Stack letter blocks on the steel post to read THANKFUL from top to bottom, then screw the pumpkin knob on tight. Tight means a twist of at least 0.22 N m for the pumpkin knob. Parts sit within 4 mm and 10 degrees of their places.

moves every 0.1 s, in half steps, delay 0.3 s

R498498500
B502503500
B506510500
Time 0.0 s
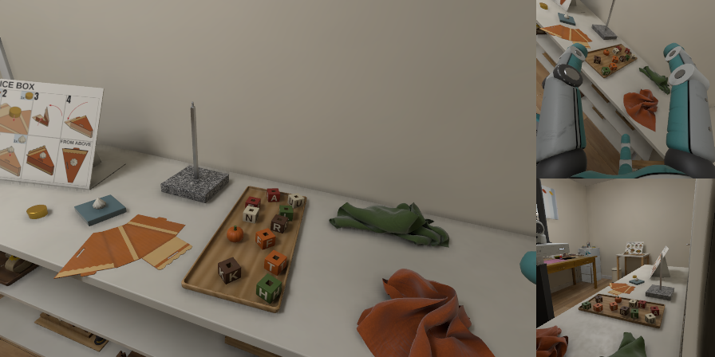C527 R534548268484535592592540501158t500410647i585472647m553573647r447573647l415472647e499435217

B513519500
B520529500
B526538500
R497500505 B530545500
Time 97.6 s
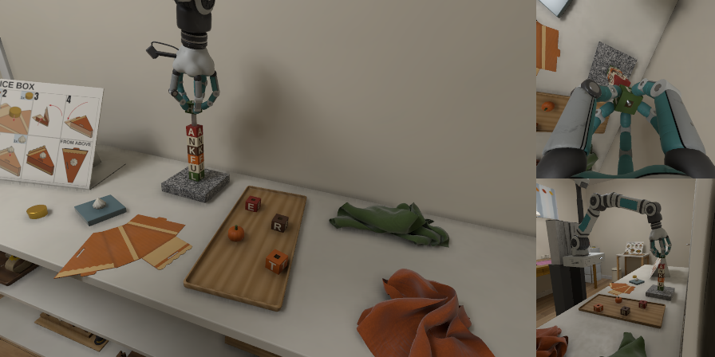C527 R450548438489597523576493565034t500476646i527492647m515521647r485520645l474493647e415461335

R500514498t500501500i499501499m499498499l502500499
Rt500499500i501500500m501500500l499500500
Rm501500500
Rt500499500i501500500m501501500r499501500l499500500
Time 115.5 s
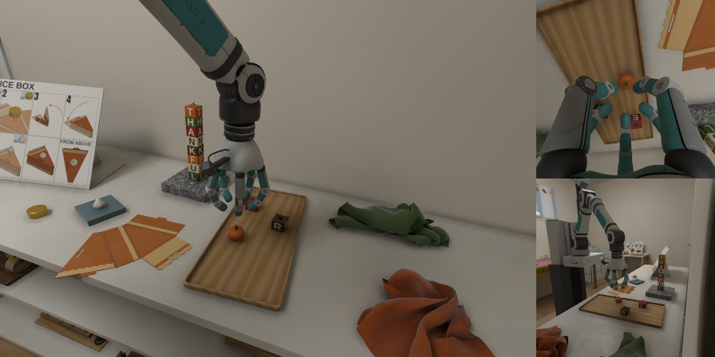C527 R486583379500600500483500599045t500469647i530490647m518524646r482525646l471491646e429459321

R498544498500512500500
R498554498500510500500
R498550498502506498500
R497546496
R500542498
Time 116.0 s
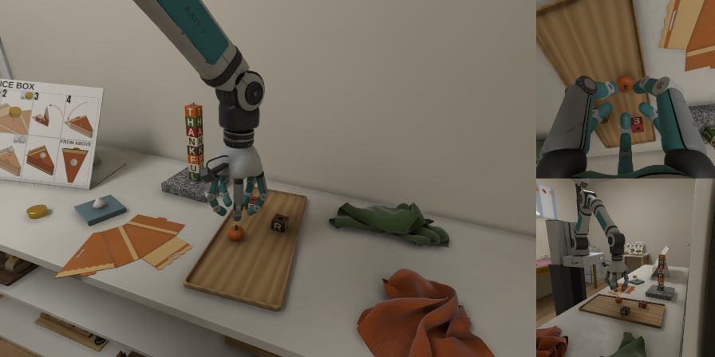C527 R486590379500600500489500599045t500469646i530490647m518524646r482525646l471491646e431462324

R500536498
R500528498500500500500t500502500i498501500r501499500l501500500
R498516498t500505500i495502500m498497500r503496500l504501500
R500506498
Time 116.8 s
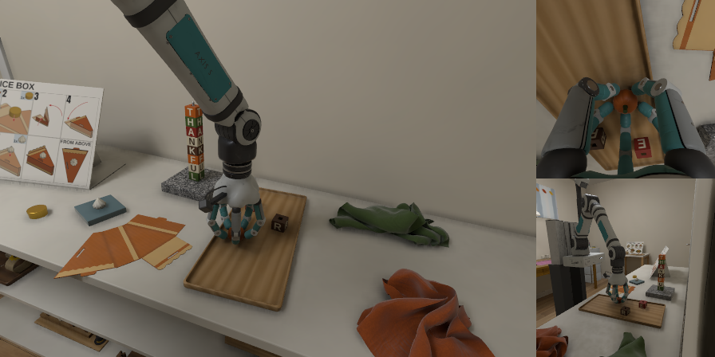C527 R486603379500600500490500600038t500474647i526492647m516522646r484522647l474492646e435468328

Rt500504498i494501497m498496498r504495497l505501498
Rt500507496i490503494m495492495r507491494l509503495
Rt500509496i487504494m493490494r508489494l512504494
hold
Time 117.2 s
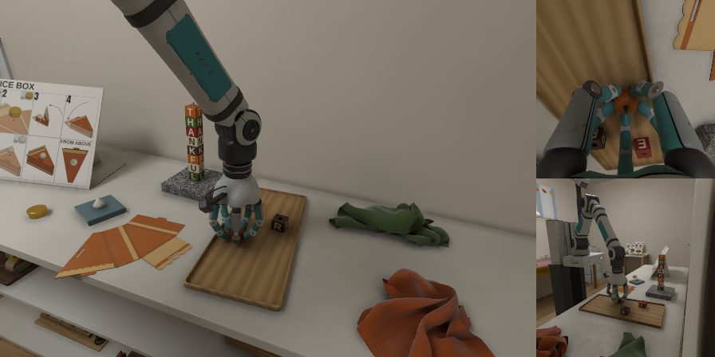C527 R486603379500600500490500600035t500475647i524492647m515521647r485521647l476492647e435467328

hold
R500494500
R500482500e500486502
R498466498e500468502
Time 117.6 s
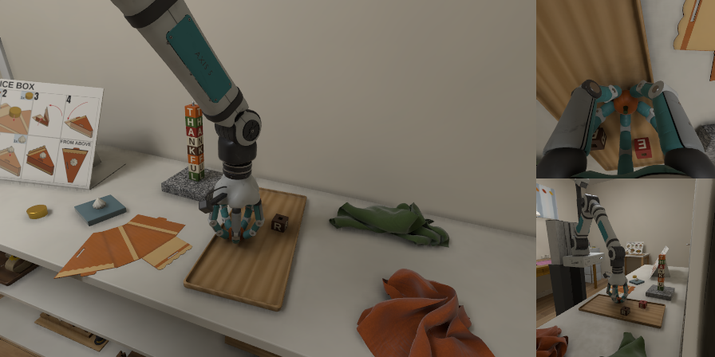C527 R486603379500600500490500600033t500476646i523493646m515520646r485520646l477492646e435467328

R498454498e500456500
R500446498e498454498
R500446498e497454496
R500454498e500458500
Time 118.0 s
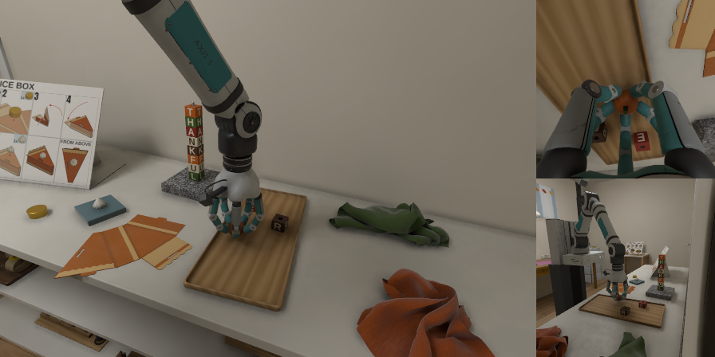C527 R486597379500600500490500600033t500476646i523493646m515520646r485520646l477492646e435461328

R498458498e502460502
R500456498e500458502
R500454498e500458500
R500458498e502460502
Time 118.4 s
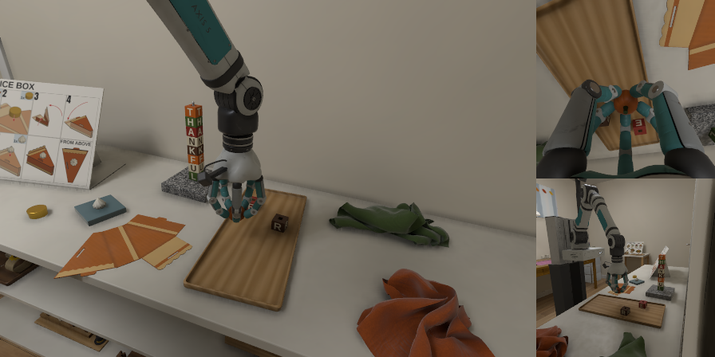C527 R486587379500600500490500600033t500476646i523493646m515520646r485520646l477492646e435452327

R498470498e505466505
R500486498e505482505
R500496498
hold
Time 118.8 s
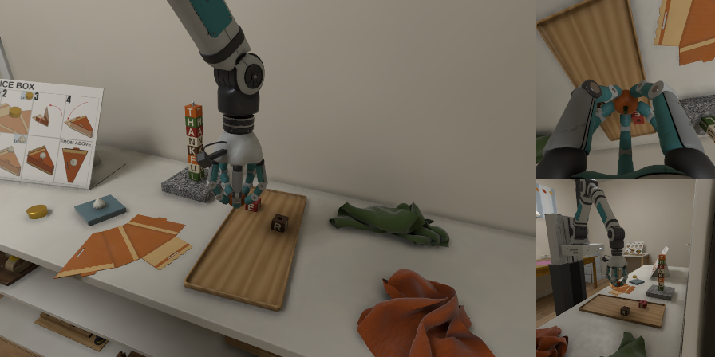C527 R486578379500600500490500600033t500476646i523493646m515520646r485520646l477492646e435443328

Rl510505495
hold
R498496500
R493482506504492497500
R488466513507482494500
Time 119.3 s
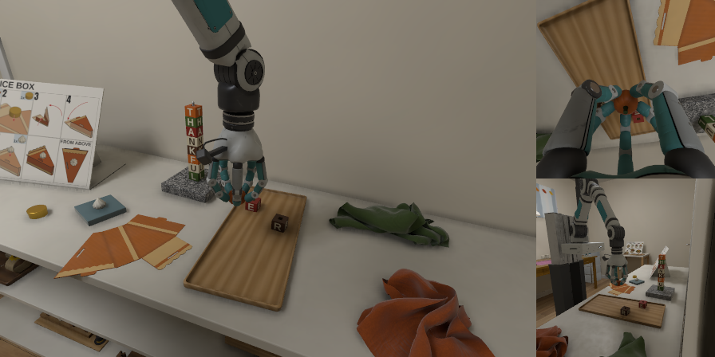C527 R486578379500600500490500600033t500476646i523493646m515520646r485520646l476492646e435442328

R484452520509472492500
R481444524511466492500
R479440527510466490500
R479440525510466490500
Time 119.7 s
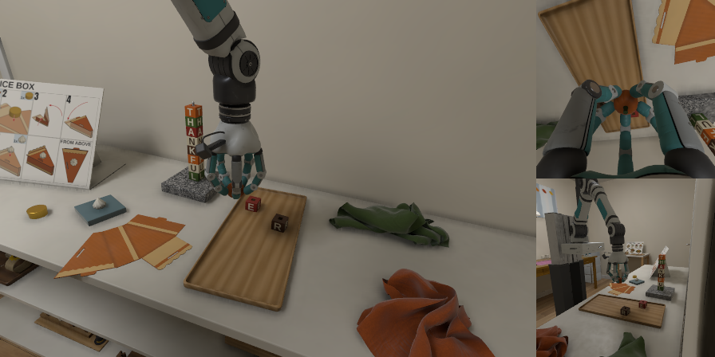C527 R484572382504600504478497598033t500476646i523493646m515520646r485520646l476492646e431438326

R479440525510464488500
R479440525509464486500
R479442527507466486500
R479446527506466489500
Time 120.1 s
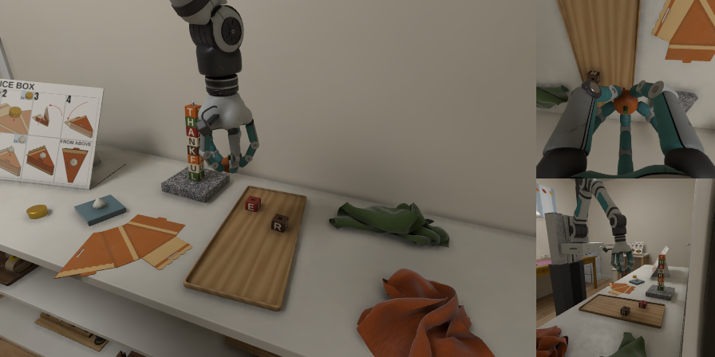C527 R480560388510599513453493588033t500476646i523493646m515520646r485520646l476492646e423431321

R481450526504464489500
R481454524503464487500
R481458524501464487500
R481462524500464488500
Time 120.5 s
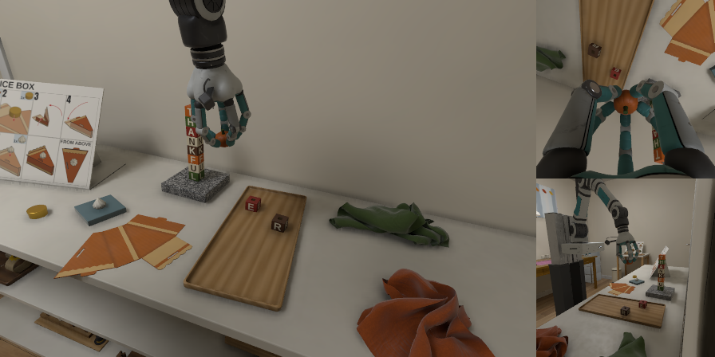C527 R475548394515597521431495572033t500476646i523493646m515520646r485520646l476492646e417426317

R483468526498464490500
R482472524496464491500
R482478524494464493500
R482482522493464493500
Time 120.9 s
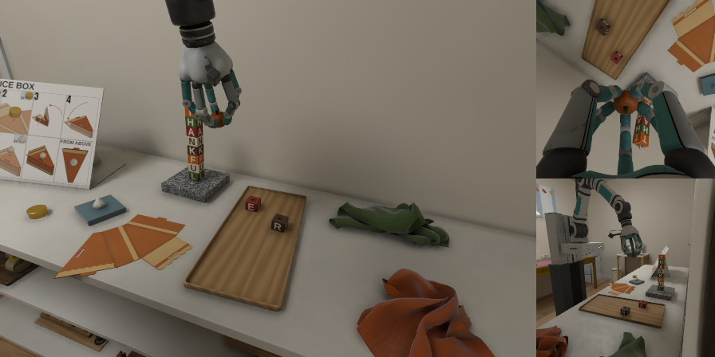C527 R472540400517595525414502551033t500476646i523493646m515520646r485520646l476492646e413424315

R484486524491464494500
R484488522491464494500
R484490522491464496500
R484490522491462496500
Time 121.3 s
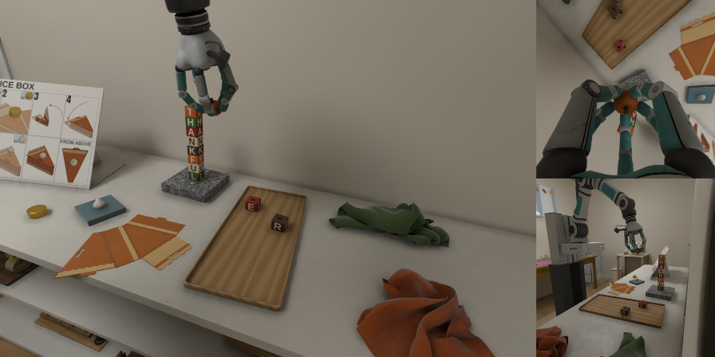C527 R468537406516596523404509526033t500476646i523493646m515520646r485520646l476492646e412425317

R484490522491462496500
R484490524491464498500
R483488526491464498500
R481488528491464498500
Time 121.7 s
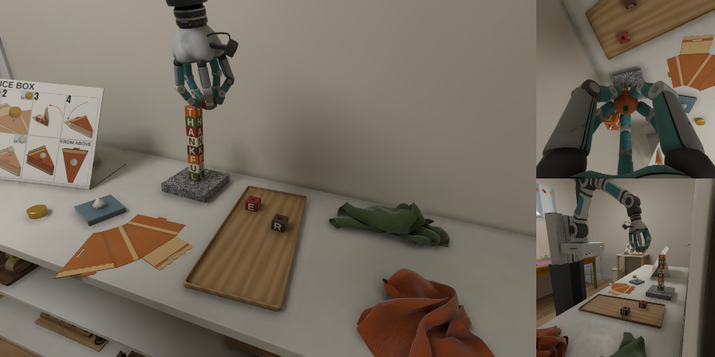C527 R465535411513597520401514497033t500476646i523493646m515520646r485520646l476492646e412426320

R477490529491464498500
R476490532490464500500
R475490536490464500500
R475488538490464500500
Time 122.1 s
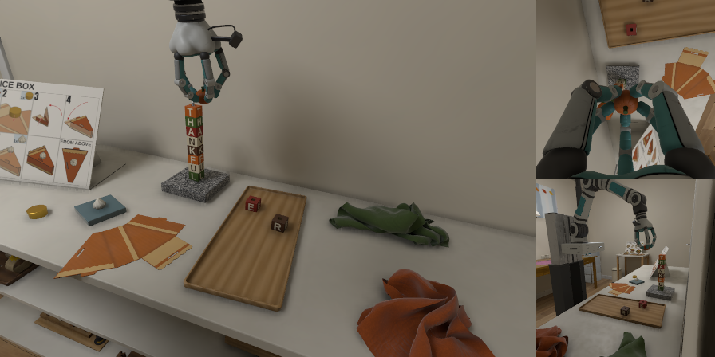C527 R460533417509598517406514470033t500476646i523493646m515520646r485520646l476492646e412429324

R472488541488464500500
R472488543488464502500
R470490545489464504500
R470490545489466504500
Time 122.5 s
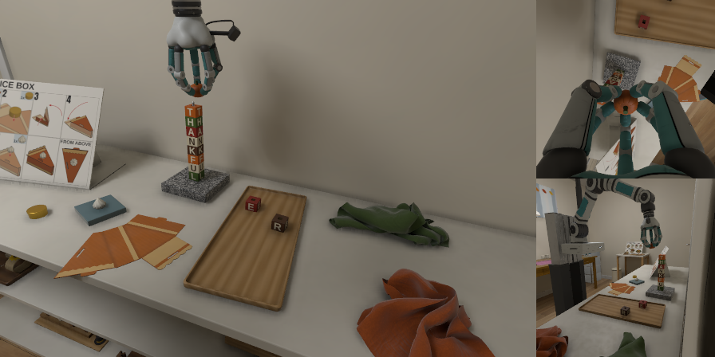C527 R455531426505599510417510445033t500476646i523493646m515520646r485520646l476492646e412434332

R473490538491472504500
R479492527493480504500
R488494513496490503500
hold
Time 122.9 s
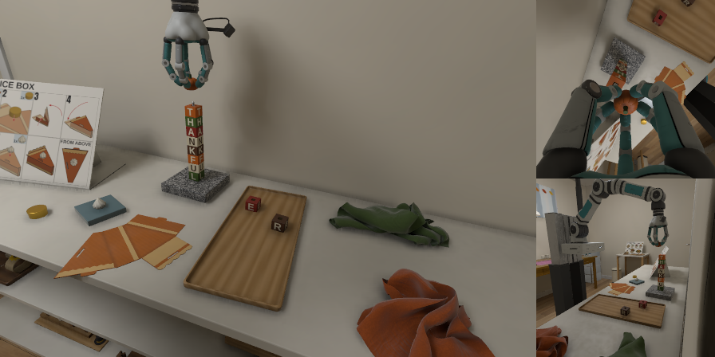C527 R448529436501600502433502425033t500476646i523493646m515520646r485520646l476492646e413442342

hold
hold
hold
hold
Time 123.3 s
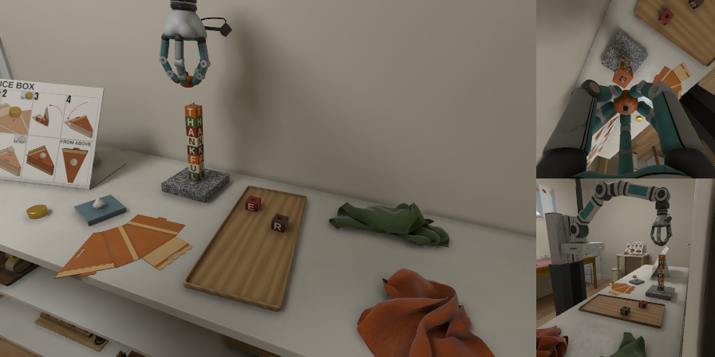C527 R447528437500600500437500422033t500476646i523493646m515520646r485520646l476492646e413444344

R502498498500498500500i489504495m494492496l511505494
R504498497
hold
hold
hold
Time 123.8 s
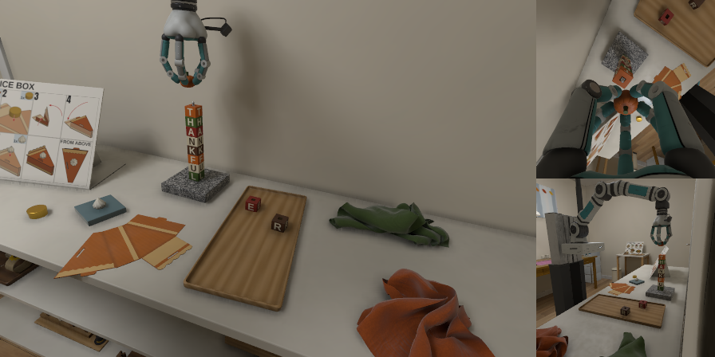C527 R447529437500600500438500422033t500477646i523493646m515520646r485520646l477493646e413444344

R505516505t500510495i486504493m492489494r509488493l513505494
R510534510t500512494i483505491m490487492r511485491l516506492
R510538510
R507530505m490486492l516506491
R504522499
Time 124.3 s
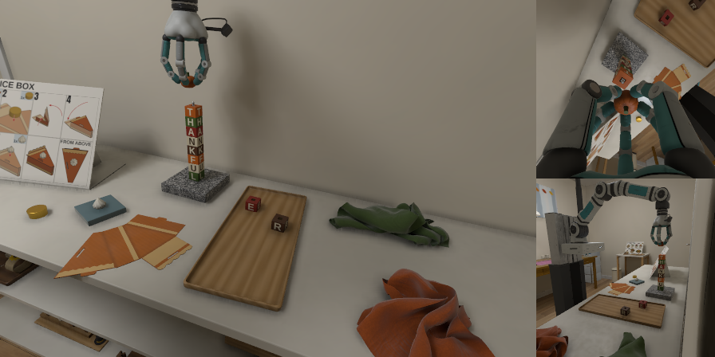C527 R448531438500600500438500422033t500477646i523493646m515520646r485520646l477493646e414446346

R502516498
R500512498
R500510498
R500510498
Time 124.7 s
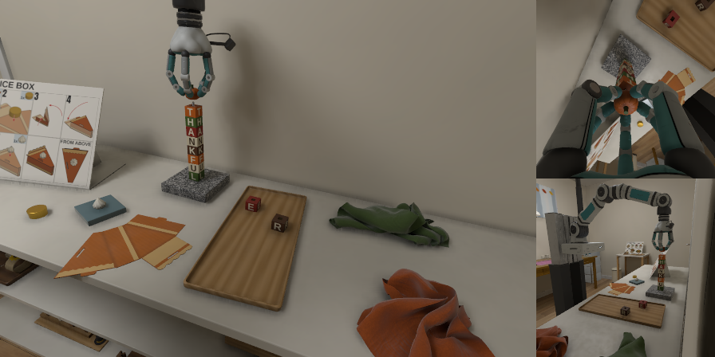C527 R449537440500600500438500422033t500477646i523493646m514520646r485520646l477493646e415449347

R500508498
R501504496
hold
hold
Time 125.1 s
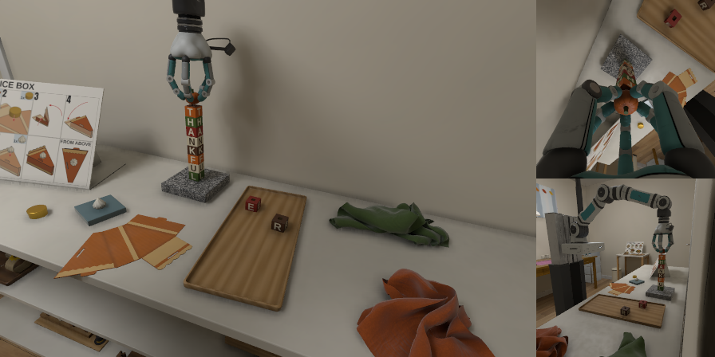C527 R449540440500600500438500422033t500477646i523493646m514520646r485520646l477493645e415449348

R500502498500544500500
R500502498500588500500
R500502498500606500500
R500502498500606500500
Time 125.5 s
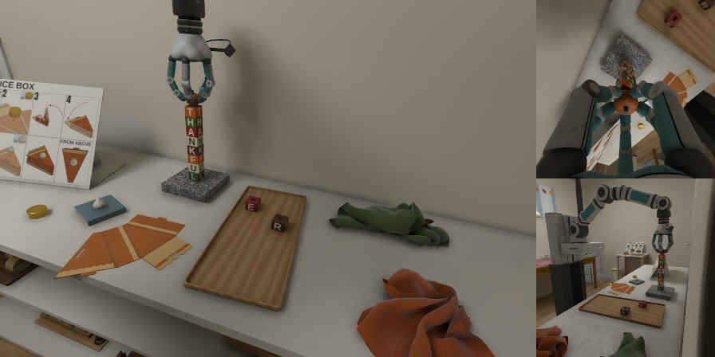C527 R449540440500600500435500424032t500477646i522493646m514520646r485520646l477493645e415449348

R500502498500606500500
R500502498500606500500r511485491l515507492
R500502498500608500500
R500502498500608500500
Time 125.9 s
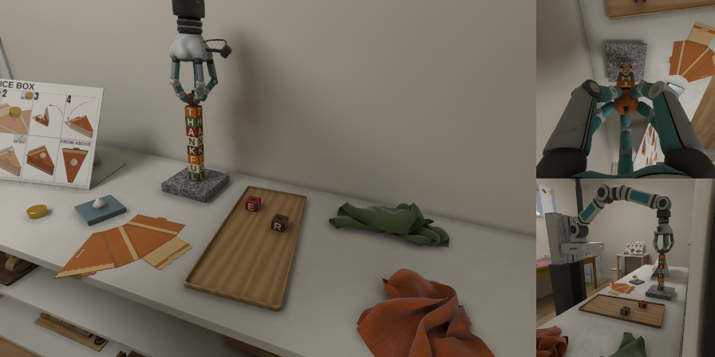C527 R449540440500600500401500490032t500477646i523493646m515520646r485520646l477493645e415449348

R500502500500606500500
R500502500500606500500
R500502500500606500500
R500502500502608500500
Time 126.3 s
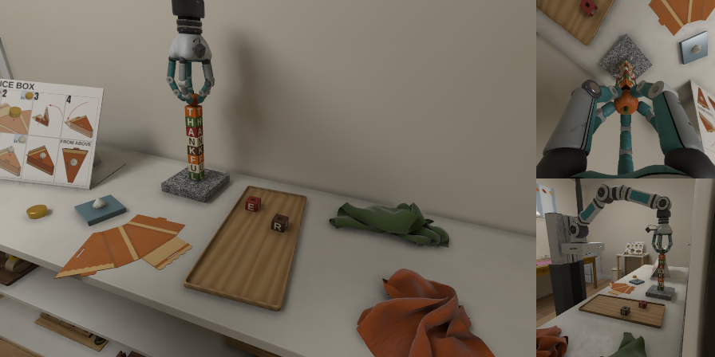C527 R449540440500600500423500563032t500477646i523493646m515520646r486520646l477493645e415449348

R500502500502608500500
R502502500500606500500
R502502500500606500500
R502502500502608500500
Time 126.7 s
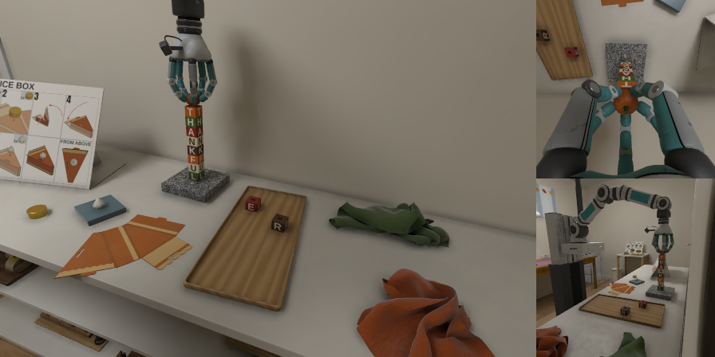C527 R449540440500600500490500599032t500477646i523493646m515520646r486520646l477493645e415449348

R502502500502608500500
R502502500500606500500
R502502500500606500500
R502502500502606500500
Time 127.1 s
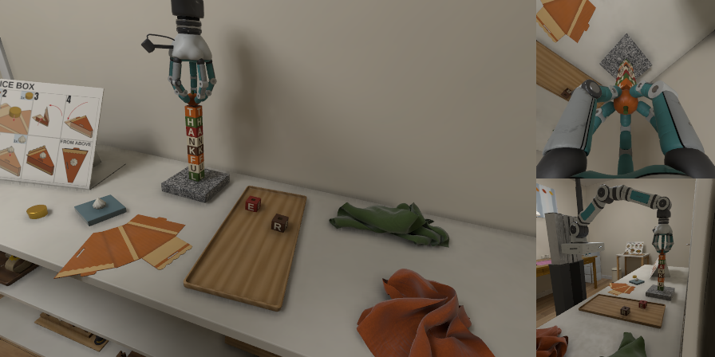C527 R449540440501600500563500578032t500477646i522493646m515520646r486520646l477493645e415449348

R504502499502606500500
R504502497500608500500
R504502497500608500500
R504502497500606500500
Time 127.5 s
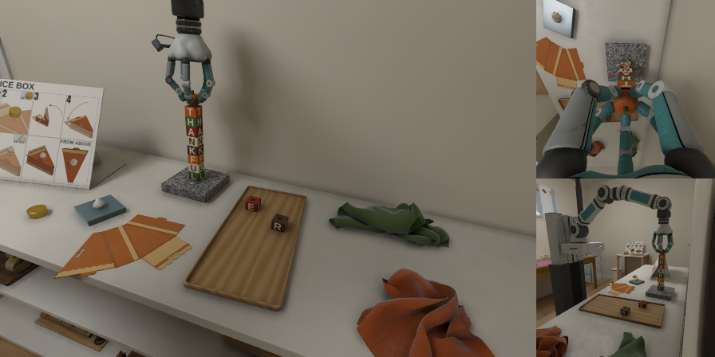C527 R449540440501600500599499512032t500477646i522493646m514520646r485520646l477493645e415449348

R504502497502606500500l516506492
R502502498502608500500
R502502498500608500500
R502502498500606500500
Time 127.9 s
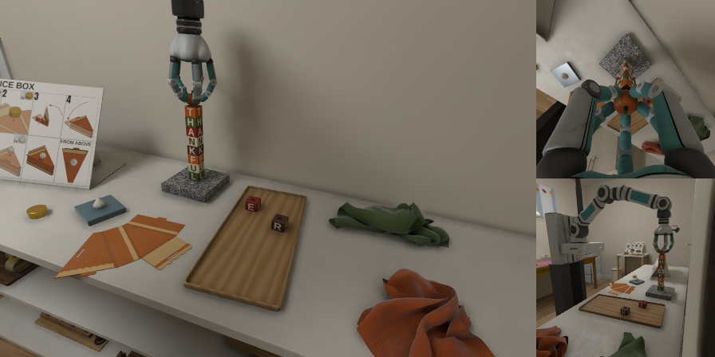C527 R449540440500600500579500438032t500477646i522493646m514520646r485520646l477493645e415449348

R502502498500606500500
R502502498500580500500
R502502498500538500500
hold
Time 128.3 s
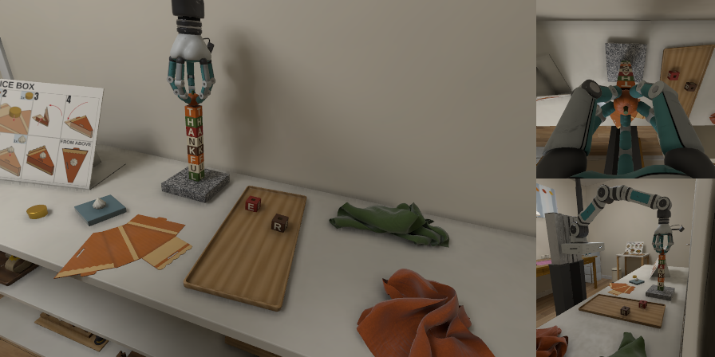C527 R449540440500600500512500401032t500477646i522493646m514520646r485520646l477493645e415449348

hold
R502502498500504500500t500509496i488504495m492491495r508489495l511504495
R502502498500508500500t500503499i496501499m498497499r502497499l503501499
R501502496500510500500t500499500i501500500m501500500r500501500l499500500
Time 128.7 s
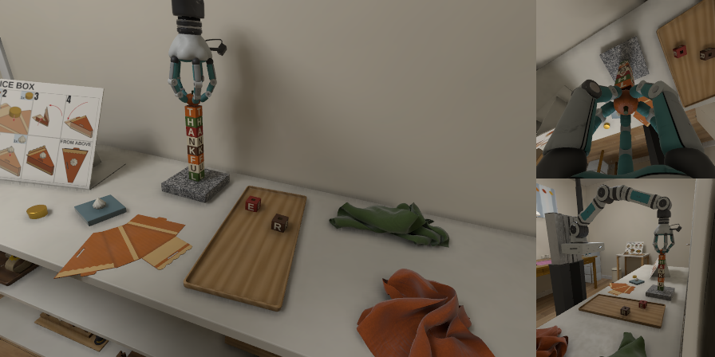C527 R449540440500600500486500401032t500477646i522493646m514520646r485520646l477493645e415450348

R501502496500502500500
R501502496500462500500t500499500m500501500r500500499
R502502498500420500500t500499500i501500500m500501500r499500500l499500500
R502500498500400500500t500497500i503499500m501503500r498502500l497499500
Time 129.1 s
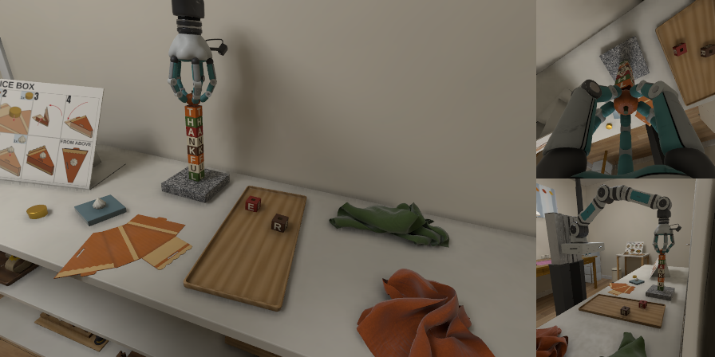C527 R449540440500600500481500402035t500475646i524492647m516521646r485521647l476492646e415449348

R500498498500394500500m501502500
R499496496500394500500r499502500
R501496496500394500500t500499500i502499500
R502498498500394500500t500499500m501501500
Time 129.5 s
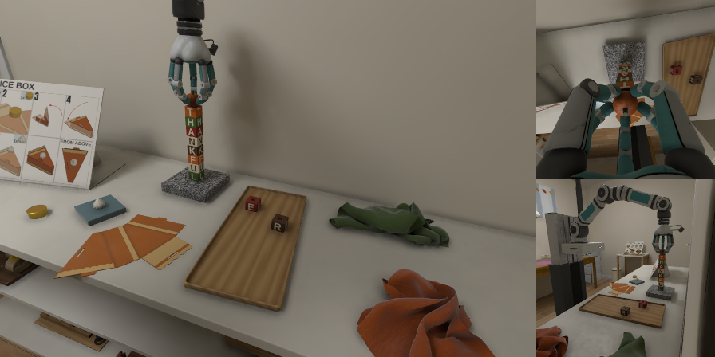C527 R449541440500600500538500407039t500473646i525492646m516522646r483522646l474492646e415450348

R502498498500394500500t500498500
R500498498500394500500i501499500
R500498498500394500500
R500498498500394500500
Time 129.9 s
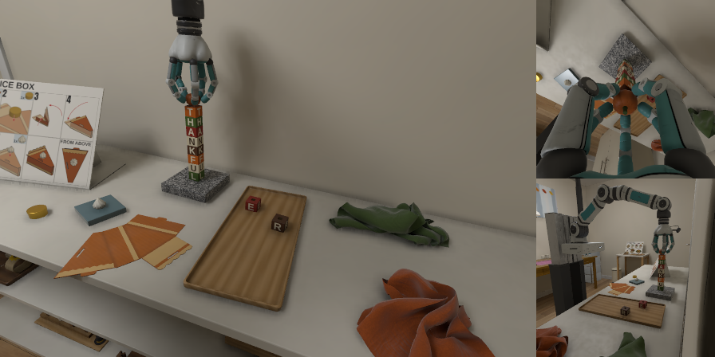C527 R449541440501600500592499462042t500472646i528491646m517523646r483524646l472491646e415449348

R502498498500394500500
R502498498500394500500l499500500
R502498498498394500500
R500498498498394500500
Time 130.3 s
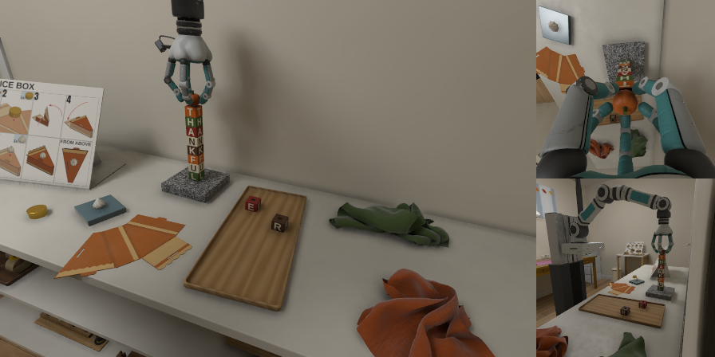C527 R449541440501600500592499539043t500470646i528491647m517524646r483524647l472491646e415449348

R500500498500394500500
R500498498500394500500
R501498496500394500500
R502498498500394500500
